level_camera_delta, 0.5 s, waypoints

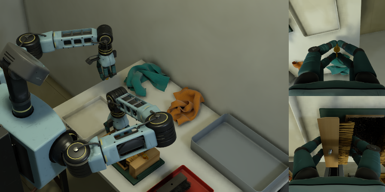R -72 1431 1252, 0 100 0, 68 0 -73, 63, tips 19 -39 130, 19 40 131, -19 39 131, -19 -40 131. L -135 1351 1535, 0 100 0, -50 0 87, 0, tips 19 7 131, 19 -6 130, -19 -7 130, -19 6 130. Base. Camera 1497, 2 69 72, 100 -2 0

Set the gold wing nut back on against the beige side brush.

R530430480501502500529t500485500i500515500m500515500r500486500 L530500370500500501500t500483492i500530479m500530478r500470479 B500500500
